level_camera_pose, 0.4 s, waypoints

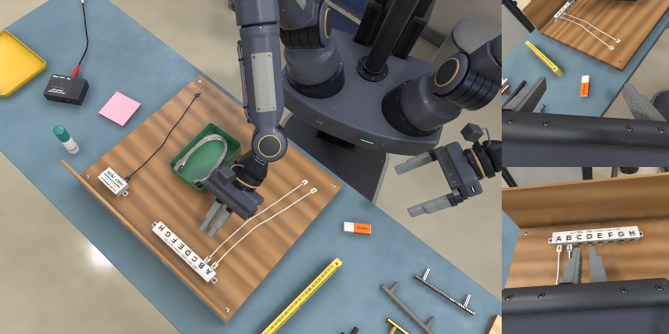R -52 814 236, -52 60 -61, -76 0 65, 10. L 351 748 305, -80 57 -18, 7 39 92, 110. Camera 870, 4 91 42, 100 -4 0
R487703309448560439424500565010 L588687326420557482507539592110

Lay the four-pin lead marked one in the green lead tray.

R489712299447559439425500566010
